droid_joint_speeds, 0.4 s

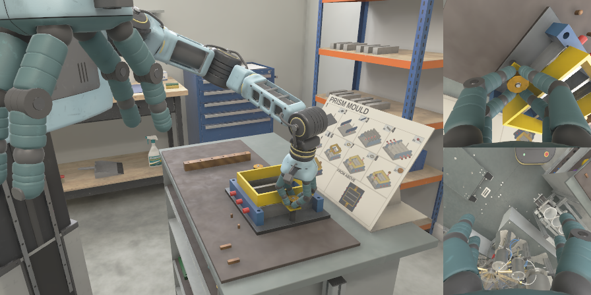R joints -42 132 60 105 -59 90 139, 426 -199 454, 0 0 -100, 0 100 0, 112, tips 19 -66 131, 19 66 131, -19 66 131, -19 -66 131. L joints 46 58 -67 85 -115 84 -158, 429 391 88, -14 13 -98, -99 7 15, 3, tips 19 9 131, 19 -9 131, -19 -9 130, -19 11 131. Torso joints 885. Base. Camera 631 -369 539, -44 82 -37, 89 46 -3

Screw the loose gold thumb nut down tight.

[0.00, -0.01, 0.00, 0.01, 0.00, 0.00, 0.00, 0.00, 0.000, 0.000, 0.000, 0.000, 0.000, 0.000, 0.000, 0.000, 0.000, 0.000, 0.000, 0.000, -0.04, 0.02, 0.11, 0.08, -0.03, 0.08, 1.06, 0.92, 0.000, 0.010, 0.000, 0.000, -0.010, -0.001, 0.000, -0.009, 0.001, 0.000, 0.011, 0.003, 0.000, 0.000, 0.000, 0.000]
